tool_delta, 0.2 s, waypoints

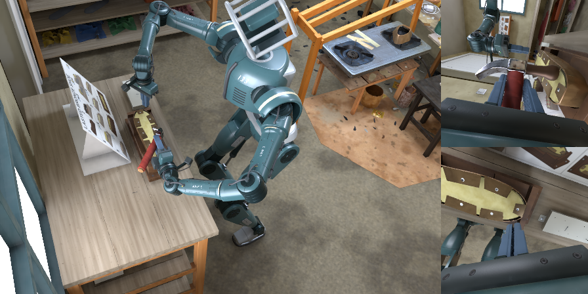R -225 1333 1334, 0 100 0, -81 0 59, 2. L -159 1309 1106, -39 -9 92, -11 99 5, 30. Base. Camera 1476, 5 77 64, 100 -7 0

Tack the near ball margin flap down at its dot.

R519466501500500500498 L500506500497500500470 B500500500
